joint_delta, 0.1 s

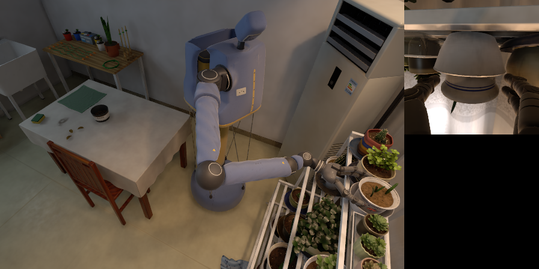R joints 85 40 -107 117 29 -56 -17, 917 -10 1235, 95 32 -6, -32 95 1, 138, tips 0 -80 177, 15 80 178, -15 80 178. Torso joints 806. Base. Camera 929 -920 2140, -55 42 -72, 59 81 2

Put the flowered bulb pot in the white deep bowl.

R498523486550553484449499t500499500i500499500m500500500 B500500500
